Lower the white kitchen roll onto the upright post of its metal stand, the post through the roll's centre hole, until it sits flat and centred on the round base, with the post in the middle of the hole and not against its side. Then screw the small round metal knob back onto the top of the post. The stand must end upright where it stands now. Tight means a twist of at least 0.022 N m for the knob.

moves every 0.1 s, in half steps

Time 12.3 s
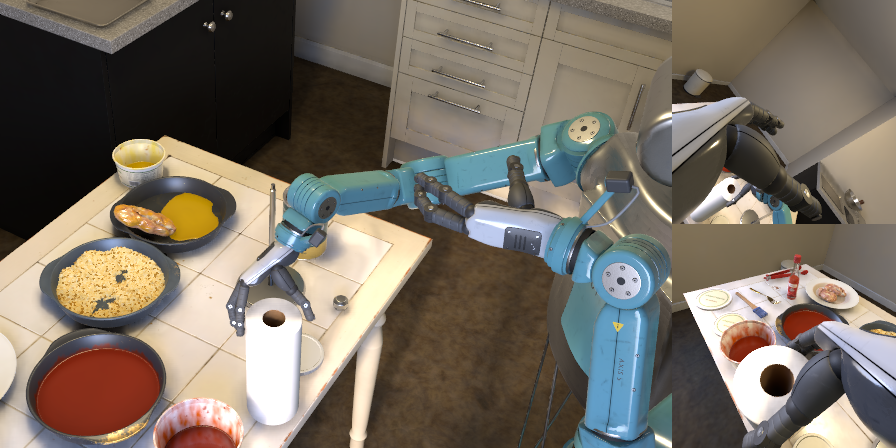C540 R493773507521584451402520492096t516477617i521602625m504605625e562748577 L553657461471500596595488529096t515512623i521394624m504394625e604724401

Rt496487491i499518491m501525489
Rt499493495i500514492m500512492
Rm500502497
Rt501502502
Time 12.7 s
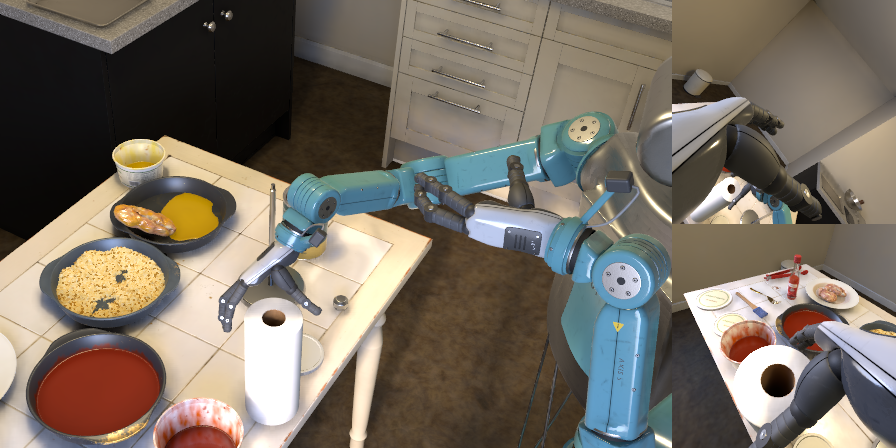C540 R493773507521584450402520492096t515468611i521619616m504622616e562748577 L553657461471500596595488529096t515512623i521394624m504394625e604724401

Rt501503502
Rt500504502
Rt500504502
hold
R500500500501500502500
R502502499501498508500
R504504500502496516500
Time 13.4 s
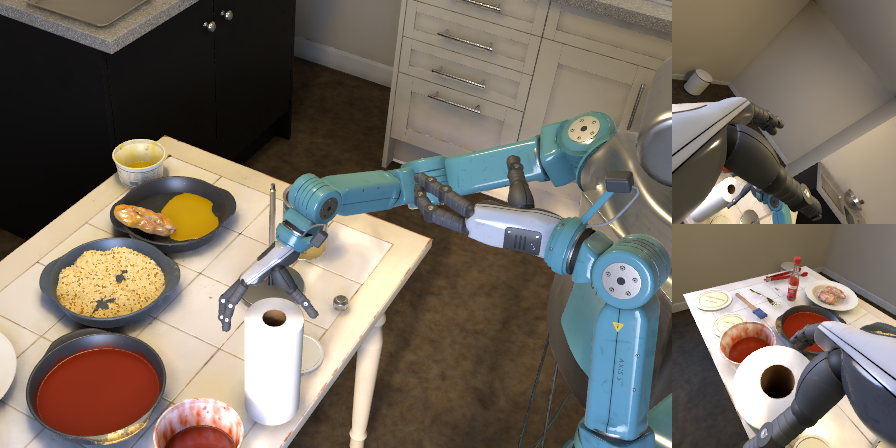C540 R493773507519585451402517491096t515473614i521620615m504622616e562749578 L553657461471500596595488529096t515512623i521394624m504394625e604724401

R506508500501494525500
R508508499501492532500
R510510498503492531500
R508508499503494531500
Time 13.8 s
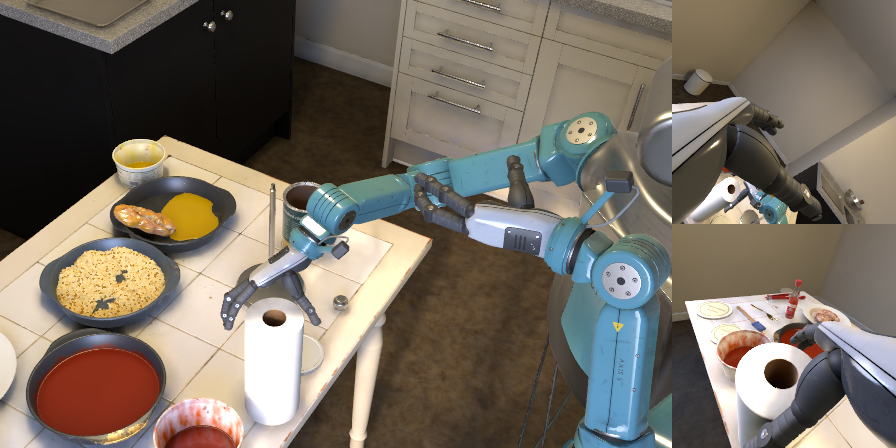C540 R494775507504588453401497486096t515473614i521620615m504622616e566753583 L553657461471500596595488529096t515512623i521394624m504394625e604724401

R506506500501494525500
R504506500501494519500
hold
hold
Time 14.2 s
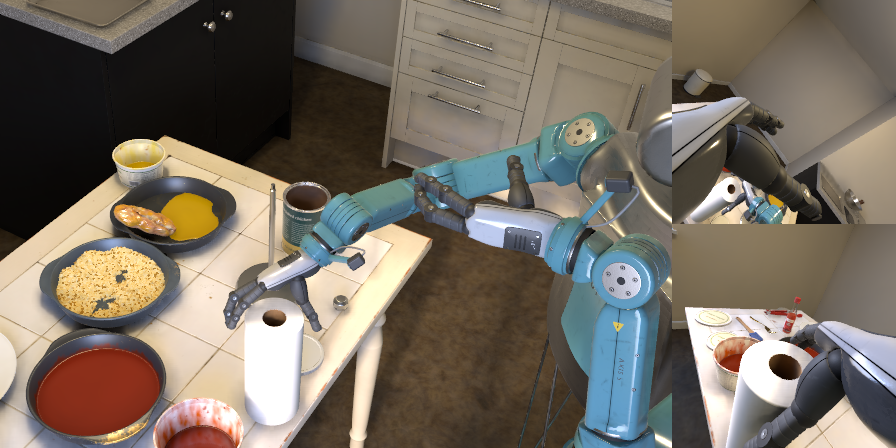C540 R495777507492589454403483483096t515473614i521620615m504622616e569756586 L553657461471500596595488529096t515512623i521394624m504394625e604724401

hold
Rt500504503i500495504m500495504
hold
Ri500494504m500495504
Rt500503501i500492504m500494503
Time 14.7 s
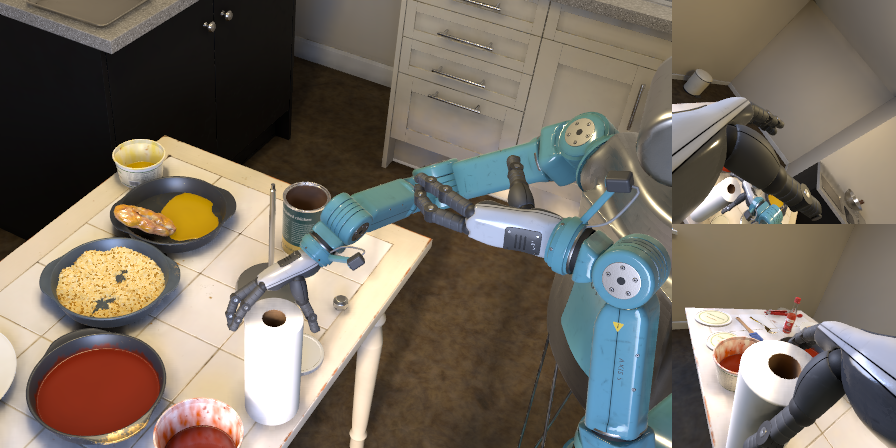C540 R495776507493589454403483483096t515476617i521616619m504617619e569756586 L553657461471500596595488529096t515512623i521394624m504394625e604724401

Ri500493504m500494503
Rt500502501i500494503m500494503
Rt501499500i500499500m500495503
Rt501497498i500501499m500496502
